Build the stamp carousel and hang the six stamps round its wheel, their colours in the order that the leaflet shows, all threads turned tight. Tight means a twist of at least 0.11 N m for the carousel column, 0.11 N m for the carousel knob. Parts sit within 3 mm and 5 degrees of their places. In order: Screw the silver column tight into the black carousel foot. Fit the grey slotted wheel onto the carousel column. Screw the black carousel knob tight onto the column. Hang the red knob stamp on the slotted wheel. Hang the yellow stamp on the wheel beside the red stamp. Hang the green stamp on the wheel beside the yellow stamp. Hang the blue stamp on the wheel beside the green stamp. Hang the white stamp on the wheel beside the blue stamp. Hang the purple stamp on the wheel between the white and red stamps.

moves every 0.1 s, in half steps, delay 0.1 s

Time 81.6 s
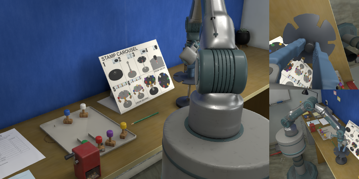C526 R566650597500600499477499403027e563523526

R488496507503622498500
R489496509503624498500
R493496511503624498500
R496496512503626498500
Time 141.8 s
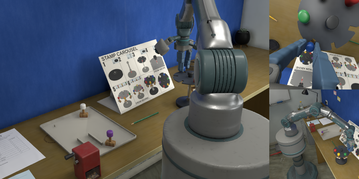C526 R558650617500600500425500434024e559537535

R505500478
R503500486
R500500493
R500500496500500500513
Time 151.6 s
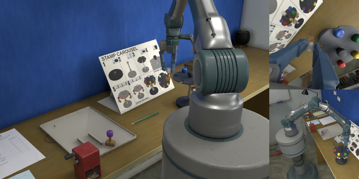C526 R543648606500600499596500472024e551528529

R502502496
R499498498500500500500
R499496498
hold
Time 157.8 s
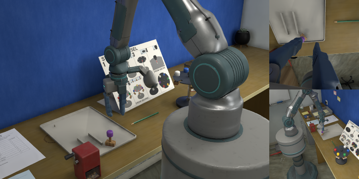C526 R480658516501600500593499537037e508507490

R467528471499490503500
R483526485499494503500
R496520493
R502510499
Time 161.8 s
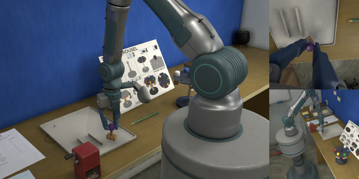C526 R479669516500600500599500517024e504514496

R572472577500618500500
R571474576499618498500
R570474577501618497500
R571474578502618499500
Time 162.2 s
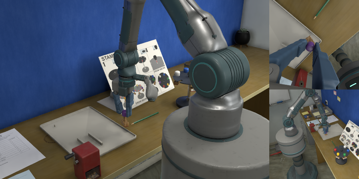C526 R493663532499600500579500439024e517511504

R571474578502618499500
R570474577502618499500
R570474577502618499500
R570474577502618499500
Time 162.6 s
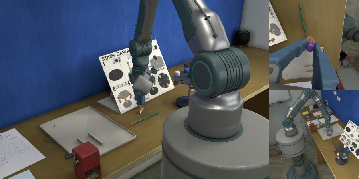C526 R507659548500600500509500400024e528510509

R570474577502618499500
R570474577501618497500
R568474575501616497500
R567474573502614499500
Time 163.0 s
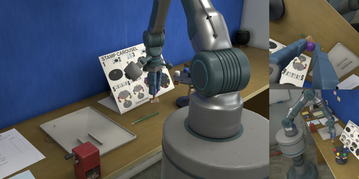C526 R521654564500600499433499426024e538511514

R564476571502610499500
R559480564502600499500
R554482556501586497500
R547488544502562496500
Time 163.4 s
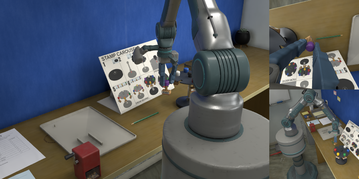C526 R534650578499600499400499491024e546513518

R538494535502540499500
R528498522502522499500
R520498513502512499500
R509498504
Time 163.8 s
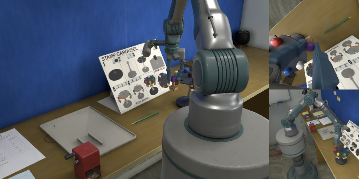C526 R542649585500600499401500517024e550515520

R503498501
hold
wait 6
R497498495
hold
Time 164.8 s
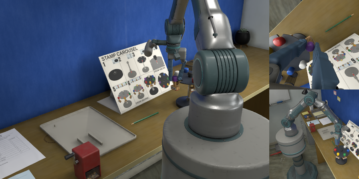C526 R542649585500600500402501518024e550516520

hold
hold
R512498500501496502500
R524500504501494502500
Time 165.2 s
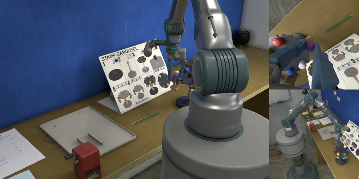C526 R542649585500600500401500517024e550516520

R531502511
R528502518
R523502518
R521500515
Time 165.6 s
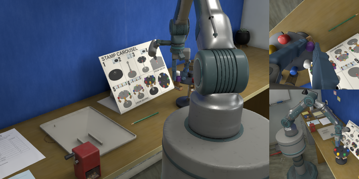C526 R548650589500600500401500515024e553518522

R515500509
R508500505
R503502501
R500500500500500500513
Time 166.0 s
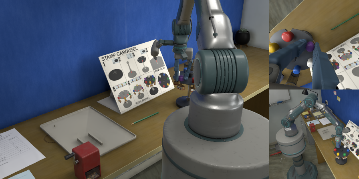C526 R550651590500600500401500515024e554519523

hold
R501498497
hold
hold
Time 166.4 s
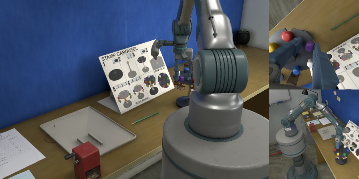C526 R551651591500600500401500515037e555519524

hold
R494488499
R492476498
R492450498
R496428498
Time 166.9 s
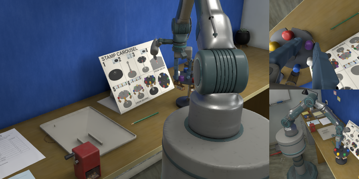C526 R549647591500600500401500515037e554517522

R499418498
R501424497
R501436497
R499448498
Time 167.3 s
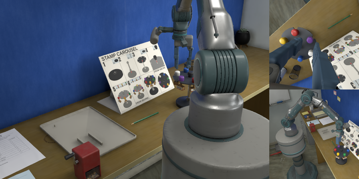C526 R549632591500600500401500515037e554510515

R499462498
R498474497
hold
R500494496
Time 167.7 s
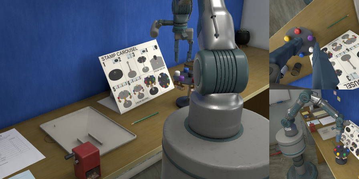C526 R549627591500600500401500515037e554508513

hold
R501496497
hold
hold
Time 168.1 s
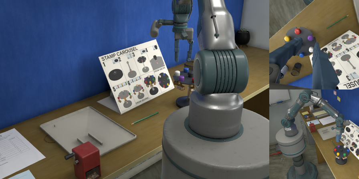C526 R549627591500600500401500515037e555508513

hold
hold
hold
hold
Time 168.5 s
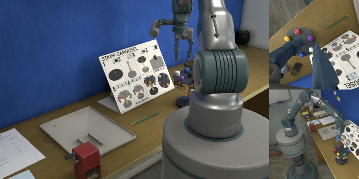C526 R549627591500600500401500515037e555508513

done
